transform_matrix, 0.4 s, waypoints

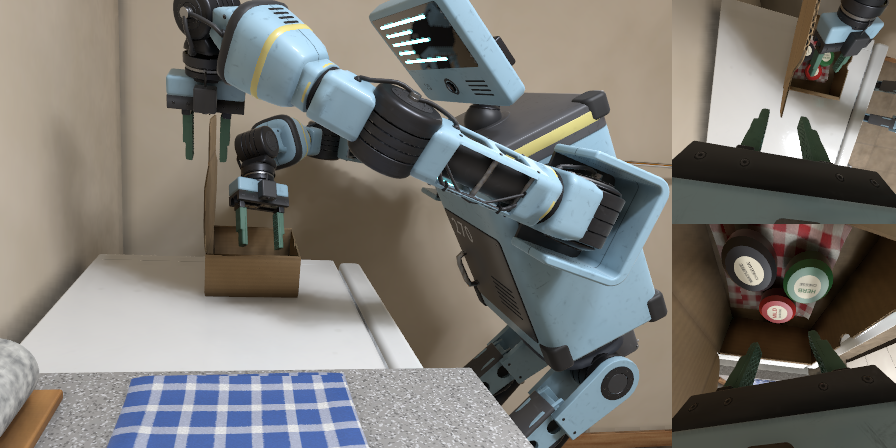R 541 -20 936, -7 55 -83, -90 -39 -18, 66. L 639 105 1120, 1 -26 -96, -100 0 -1, 40. Base. Camera 576 923 1225, -18 -95 -25, -98 16 9
right matrix: 0.424 -0.903 -0.071 0.541 -0.736 -0.389 0.554 -0.020 -0.528 -0.183 -0.829 0.936; gripper: 0.066
left matrix: -0.004 -1.000 0.010 0.639 -0.965 0.001 -0.263 0.105 0.263 -0.011 -0.965 1.120; gripper: 0.040
base: 0.000 0.000 0.000

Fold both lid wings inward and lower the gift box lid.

right matrix: 0.797 -0.590 -0.133 0.529 -0.460 -0.734 0.499 -0.026 -0.392 -0.336 -0.857 0.937
